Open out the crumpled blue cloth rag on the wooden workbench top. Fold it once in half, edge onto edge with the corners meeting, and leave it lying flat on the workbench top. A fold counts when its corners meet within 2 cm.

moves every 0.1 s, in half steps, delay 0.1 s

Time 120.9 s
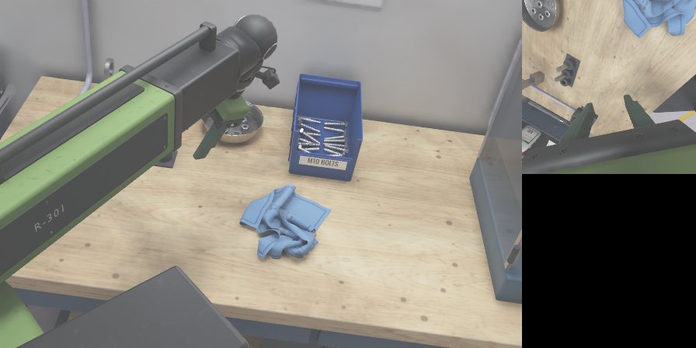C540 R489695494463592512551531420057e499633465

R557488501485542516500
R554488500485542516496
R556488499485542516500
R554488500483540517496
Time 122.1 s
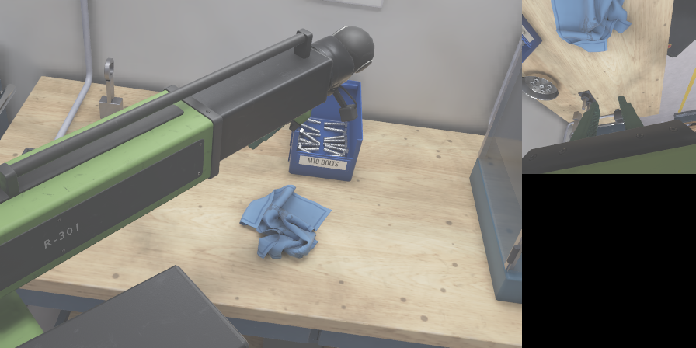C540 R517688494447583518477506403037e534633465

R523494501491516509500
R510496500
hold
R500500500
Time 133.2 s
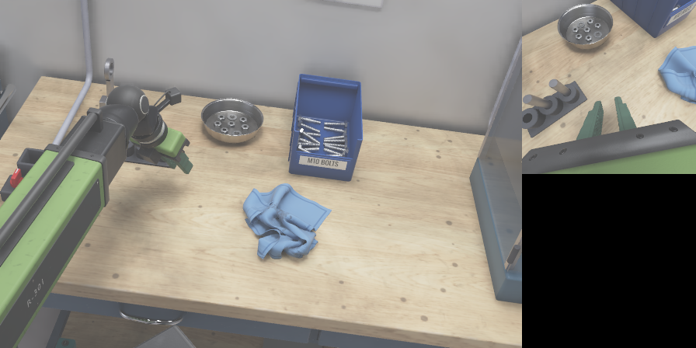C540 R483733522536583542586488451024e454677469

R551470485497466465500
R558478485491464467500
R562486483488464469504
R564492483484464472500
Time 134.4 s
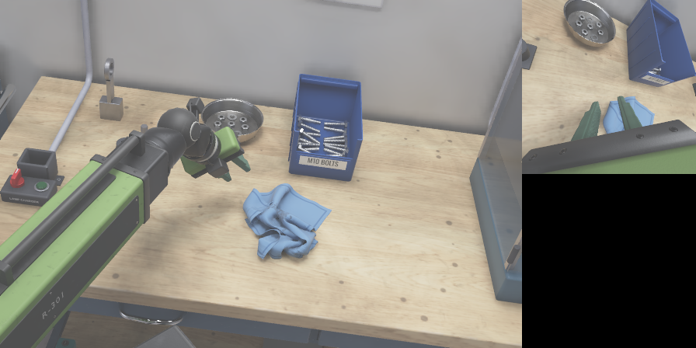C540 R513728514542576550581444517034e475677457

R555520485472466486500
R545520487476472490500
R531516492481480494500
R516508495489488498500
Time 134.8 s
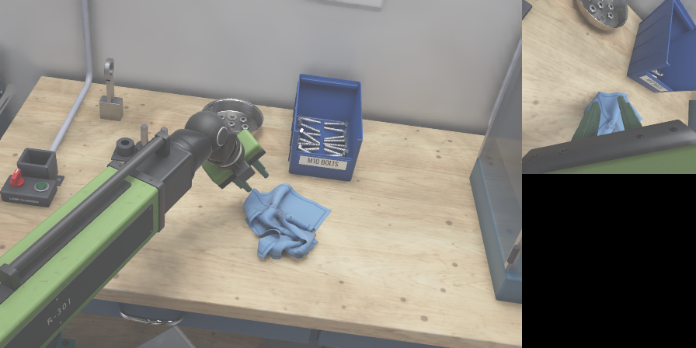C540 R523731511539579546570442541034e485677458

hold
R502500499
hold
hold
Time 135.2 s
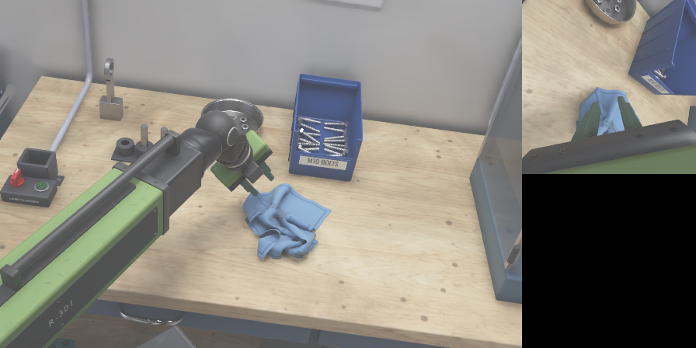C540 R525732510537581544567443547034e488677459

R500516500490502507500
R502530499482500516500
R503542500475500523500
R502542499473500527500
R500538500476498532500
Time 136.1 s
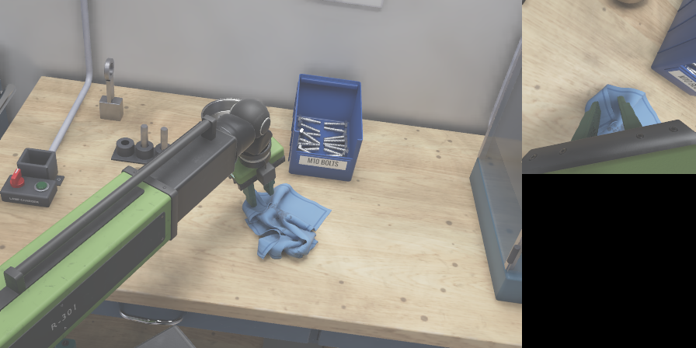C540 R525741510514596526577473557034e503677472

R498514501464500519500
R500510500468500513500
R500504500473500510490
R500502500
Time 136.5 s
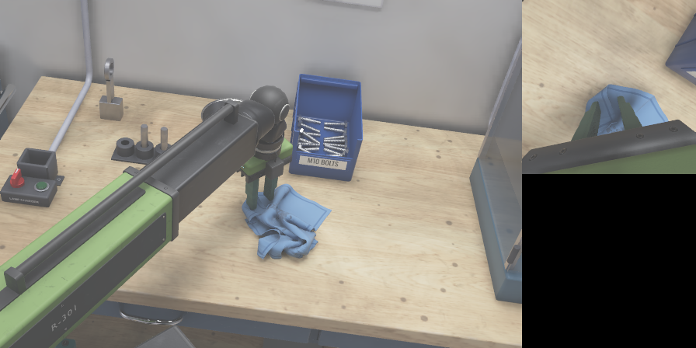C540 R525744510502600507579494561034e510677484

R500500500492498503490
R499500498498498501490
R500500500500498500490
R500500500500498500493
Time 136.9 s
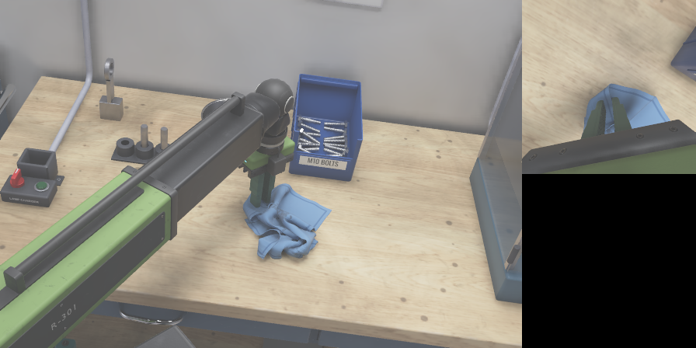C540 R525744510500600500579500561014e512677489

R498500501500498500494
R500500500500498500500
R500500500500498500495
hold
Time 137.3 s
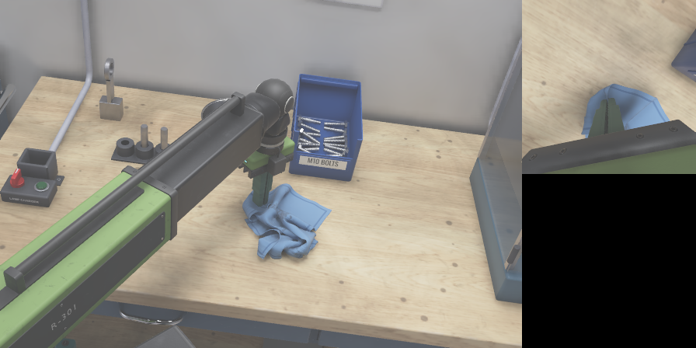C540 R525744510500600500578500562002e512677489

hold
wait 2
R498500501503506490500
R497498500505512484500
R494496499510518473500
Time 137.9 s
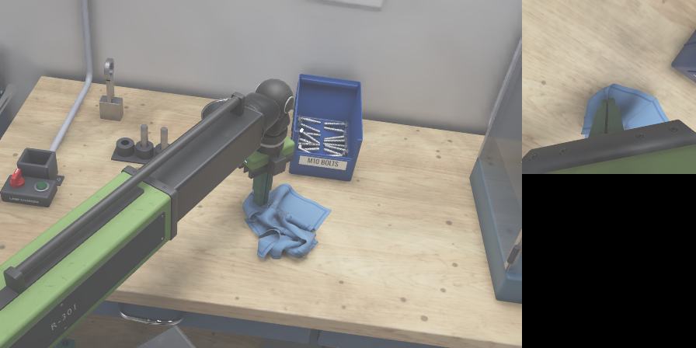C540 R525744510501600500578499562001e512677489

R493490497514522468500
R492484499517526465500
R492478499519526464500
R492474499520526463500
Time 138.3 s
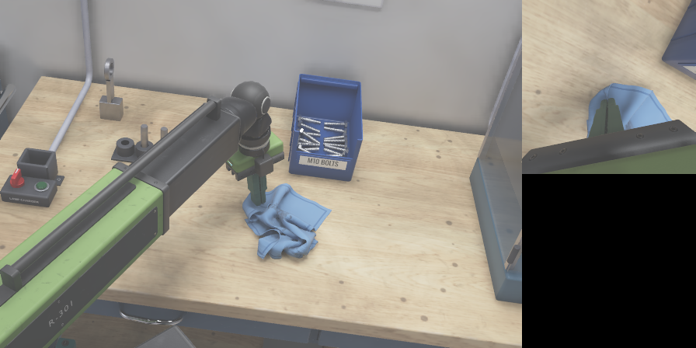C540 R524743510518598506583481552001e500677484

R492468499523526464500
R490464500524526465500
R490458500525526467500
R490454500525526467500
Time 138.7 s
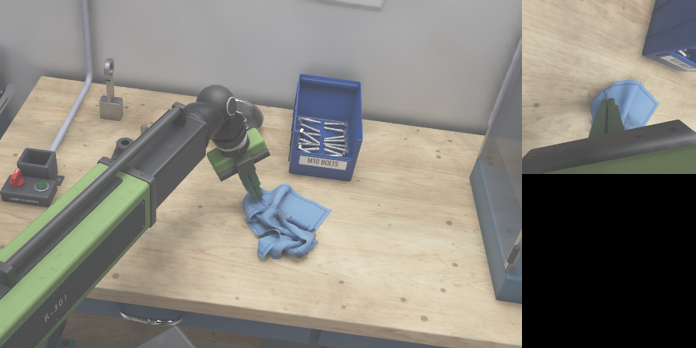C540 R523739509537592513584461537001e486677478

R490450500528524467500
R488446501529524469500
R487444499531524471500
R484442502532524472500
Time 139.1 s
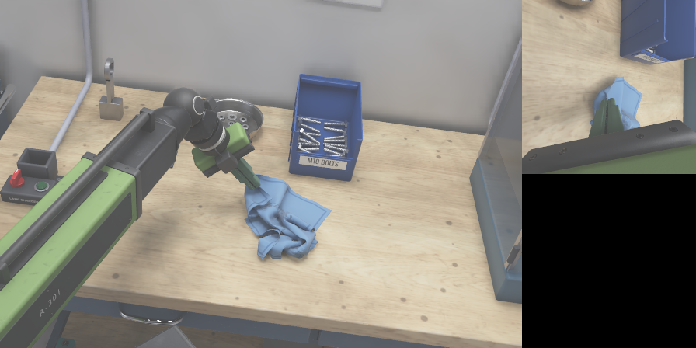C540 R522731509555581520579442518001e474677473

R484444502534522475500
R485452503528518480500
R490464503522514486500
hold
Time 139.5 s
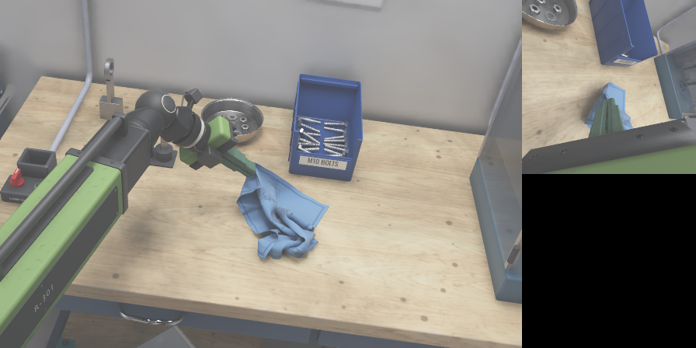C540 R519721509571566525569428493001e464677469

R498490501
hold
hold
hold
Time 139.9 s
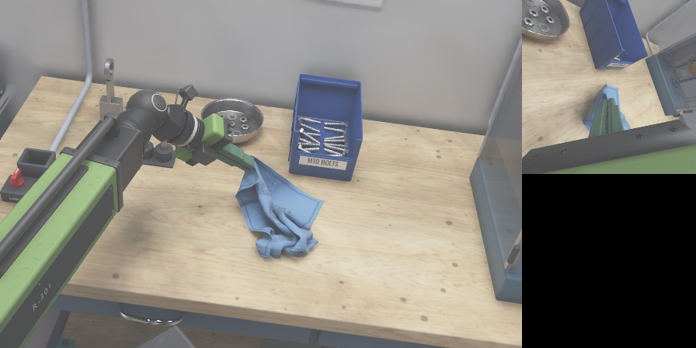C540 R518719510574562526567427487001e461677468

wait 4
R494490502508506497500
R488482504518512494500
R480472507528518494500
R477470509535522494500
R475468510538524497500
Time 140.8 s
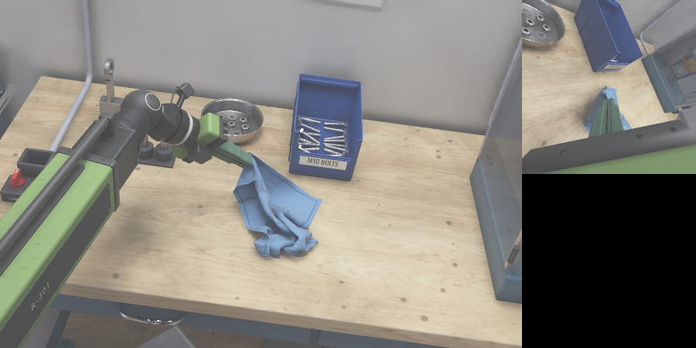C540 R516717510576558527564427477001e458677468

R474472512540524498500
R472476513541524502500
R473484514541524505500
R473490514540524511500
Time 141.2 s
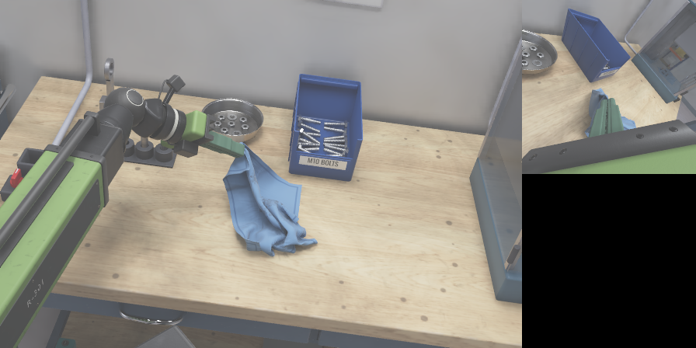C540 R512712512581551529559434453001e452677469

R473496514538524512500
R473504514538524515500
R473512514536524519500
R473520514535524521500
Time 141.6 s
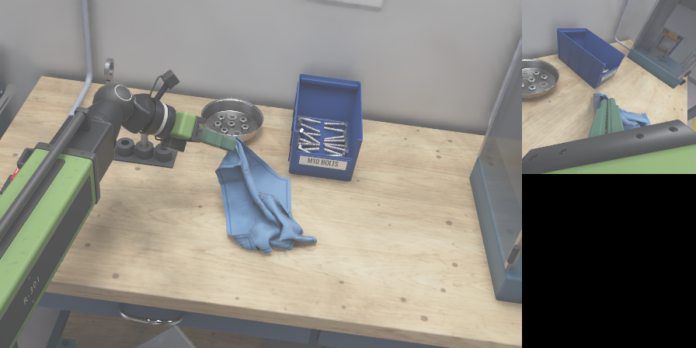C540 R508711514582550529554451431001e448677471

R473524514533524525500
R474528512532524527500
R474534512528524529500
R474538512527524530500
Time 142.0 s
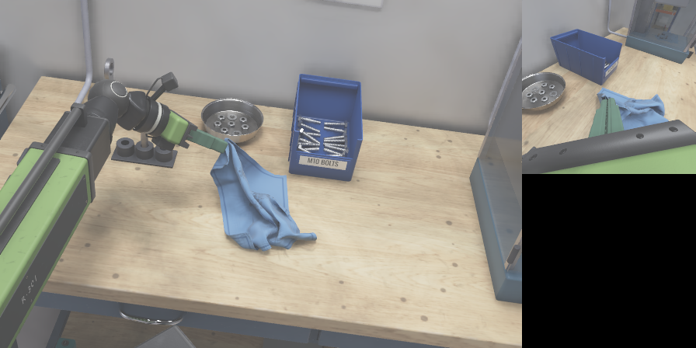C540 R503714517578556528548474417001e446677474

R474540512522526531500
R475544510521526532500
R477546509519526533500
R477548509517526534500
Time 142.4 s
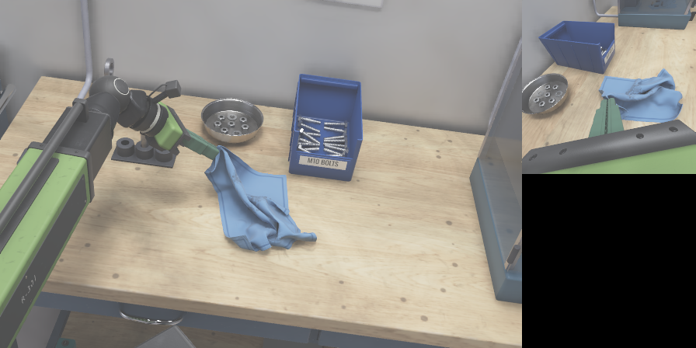C540 R499721518572565525538494408001e447677477

R477550506514526537500
R477550506511526539500
R477548506509526540500
R476548508505526541500
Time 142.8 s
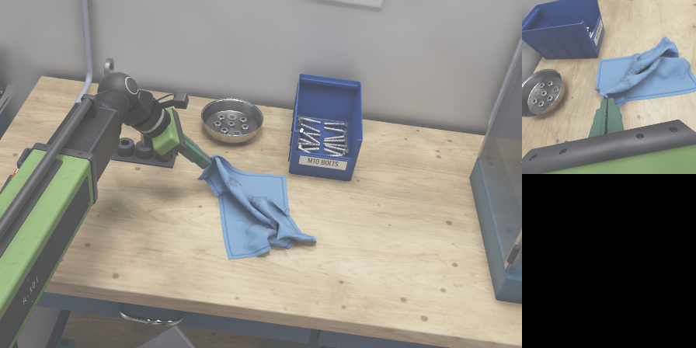C540 R495729520560577521523509403001e450677481

R474546509502526540500
R476546508496524540500
R476542508492524540500
R476538508485520538500
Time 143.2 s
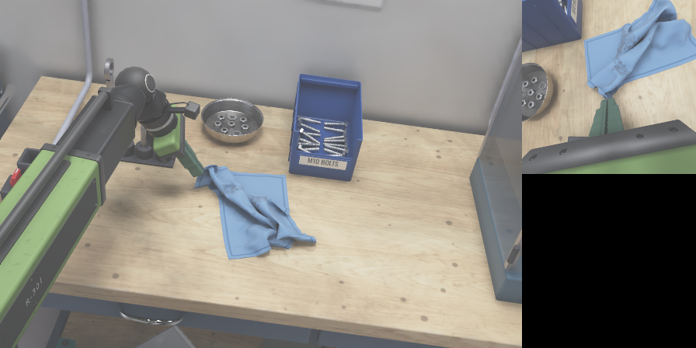C540 R491736521544589515506514401001e456677487

R476530508480518537500
R480520507481514531500
R486512505485508523500
R491506504492504513500
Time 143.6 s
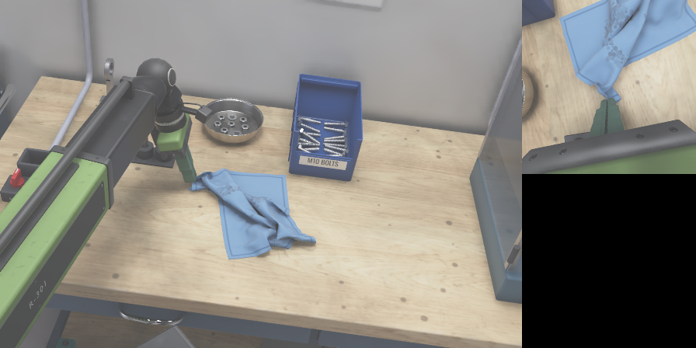C540 R487742522525597502493504400001e464677497

R497504502497502507500
hold
R500500500
hold
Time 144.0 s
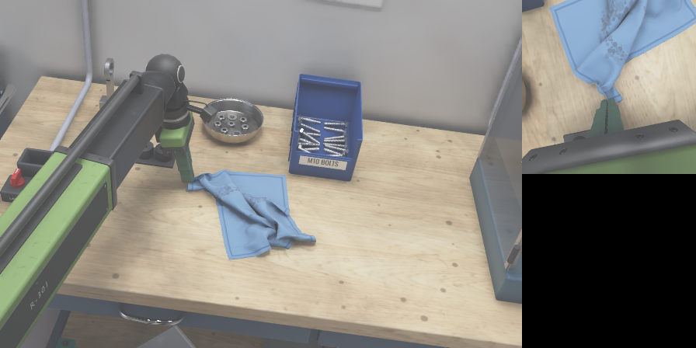C540 R486743523519598498491500400001e467677500

hold
hold
R501496502499500491500
R501490504497500482500
R503482508496500471500
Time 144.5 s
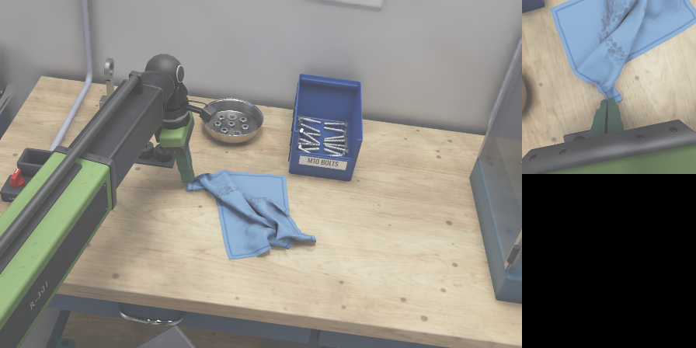C540 R486743523522598498491500400001e466677500

R503474510496500464500
R504466512496500461500
R502462513496500461500
R503464510498500467500
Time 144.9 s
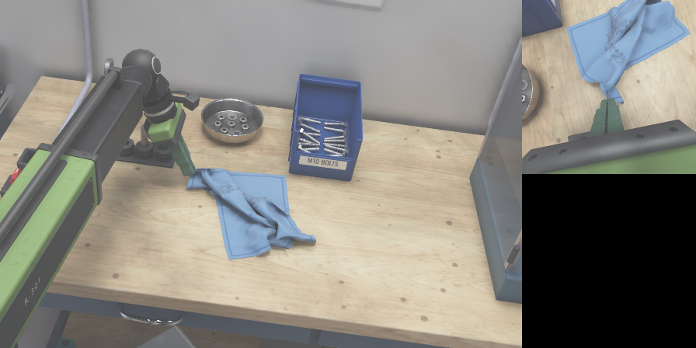C540 R487738524541591496491500400001e456677502

R501470509498500474500
hold
hold
hold
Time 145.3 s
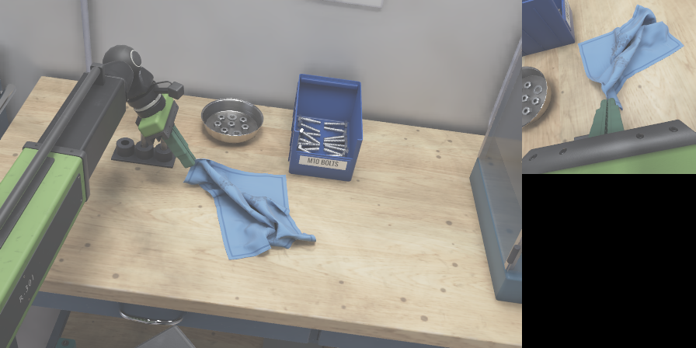C540 R487734526553585495491500400001e448677504

hold
R505508504500500507500
R509518509502500516500
R514530512502500526500
R515534514503500535500
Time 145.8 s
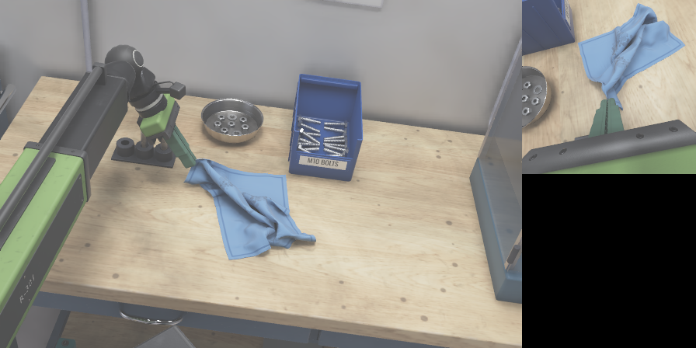C540 R488735526550586495491500400001e450677505

R515534514503500538500
R514530512505500538500
R511524509503500532500
R506516505502500523500
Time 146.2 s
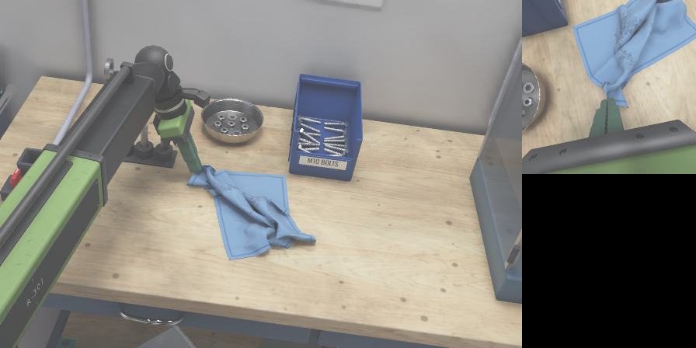C540 R490740528532595497491500400001e463677506

R502508503502500513500
hold
hold
R500500500
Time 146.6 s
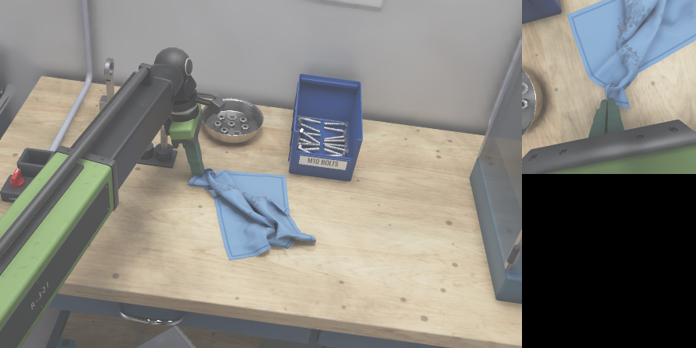C540 R491743529522597498491500400001e470677506

hold
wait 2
R500500500500500500514
hold
hold
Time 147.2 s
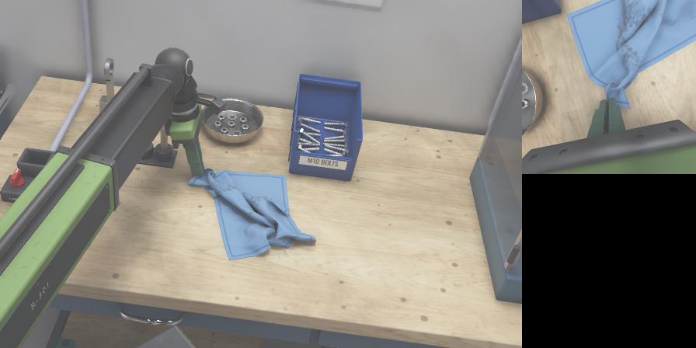C540 R491743529522598498491500400011e470677506

hold
R500500500497500500500
R501496502493502493500
R501490502487504485500
R504480502484506475500
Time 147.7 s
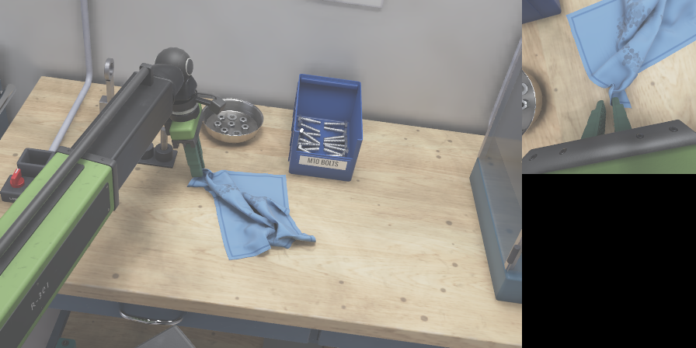C540 R491742529522597497490499400015e469677507

R509472499481508467500
R516464495485510462500
R526456488488514459505
R536452479492516459500
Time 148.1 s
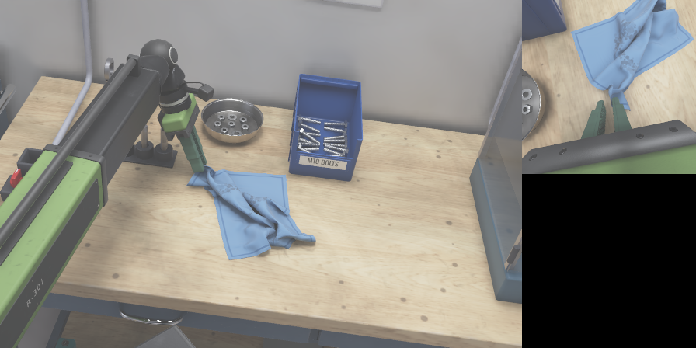C540 R493739529538592487485492401015e462677514

R548450468495518459508
R563452454500522463500
R577458442505524466500
R588468434513524473500
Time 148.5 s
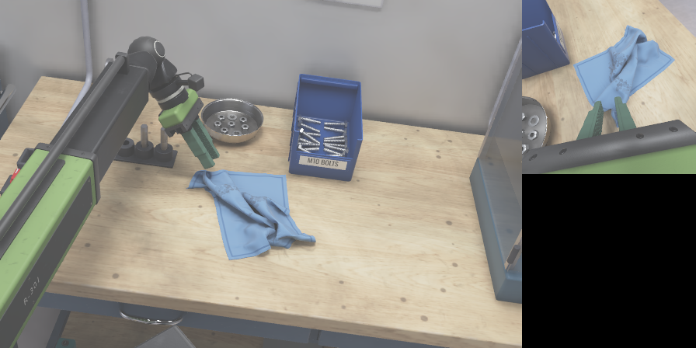C540 R500731524556580479474493404024e458677514

R593478428515524479503
R594488425518524484500
R594496425520524490500
R594502425520524493500
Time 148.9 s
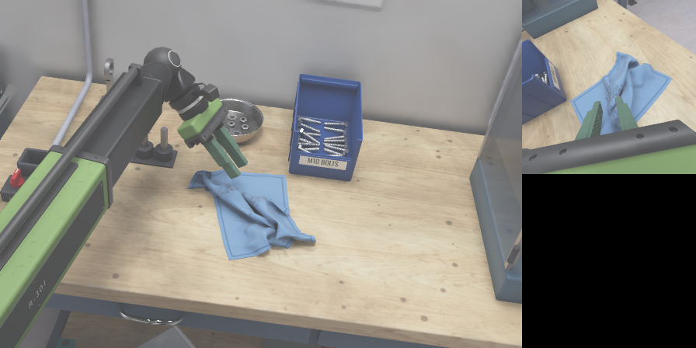C540 R515727513563574477460505409027e467677504

R594506425522524496500
R592510426522524499500
R591514427523526501500
R589520428524526505500
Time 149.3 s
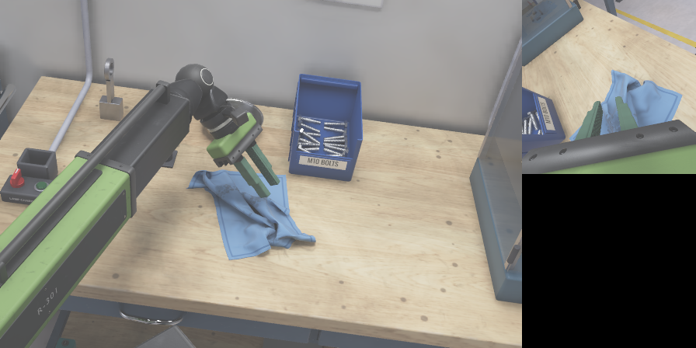C540 R531728500562575477448518417027e481677492

R585524434524524510500
R567524446520518510500
R547520463515514511500
R526512481
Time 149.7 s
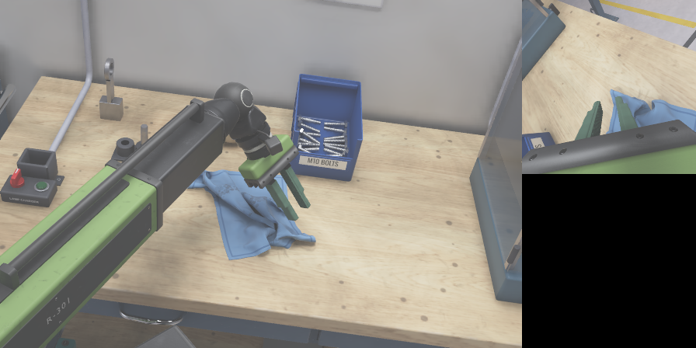C540 R545731489555581479436525428027e497677481

hold
hold
hold
hold
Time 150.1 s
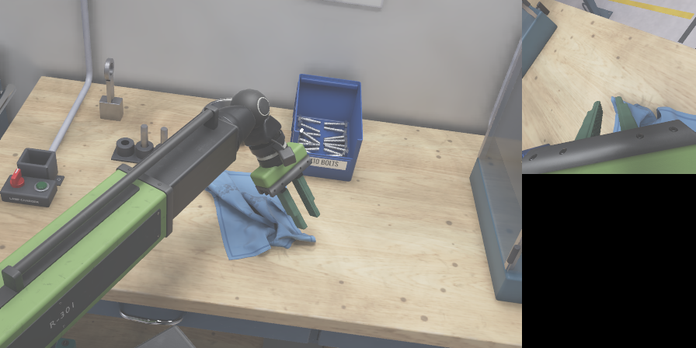C540 R549733487552583481432526431027e501677478

hold
R476492490499500496500
R449486477497502490500
R417480464497504485500
R398478455498504484500
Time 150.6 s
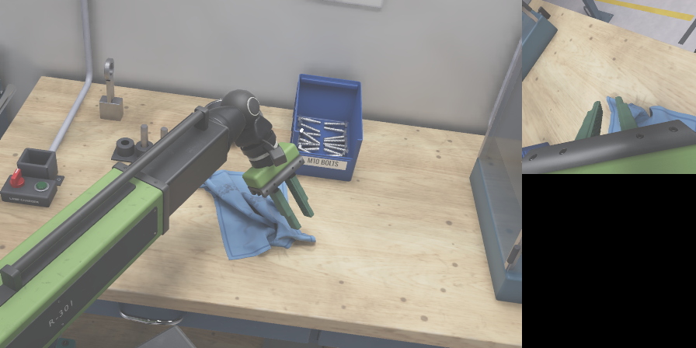C540 R544732484554581480433528431027e497677477

R388486450500506490500
R383496447502506496500
R386516449507506510500
R394532453510504520500
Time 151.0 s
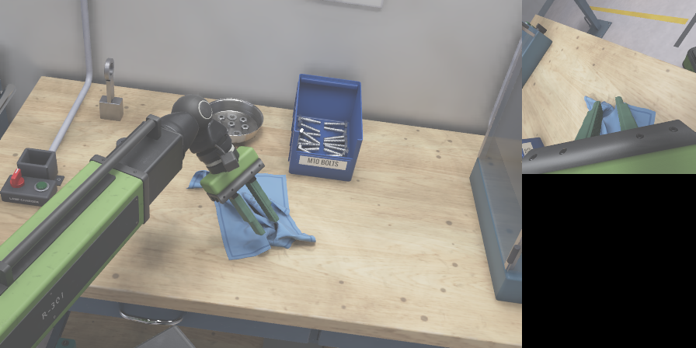C540 R525730476558578479433532433027e478677469

R420536464512504526500
R448532479509504523500
R473520490506502515500
hold
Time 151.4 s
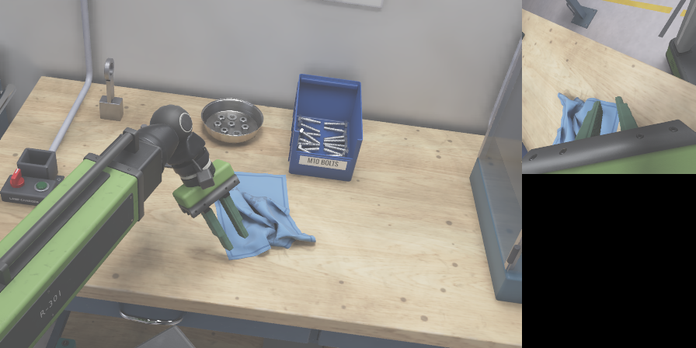C540 R513735470548586482428527436027e471677459

R497504500501500504500
hold
hold
R500500500
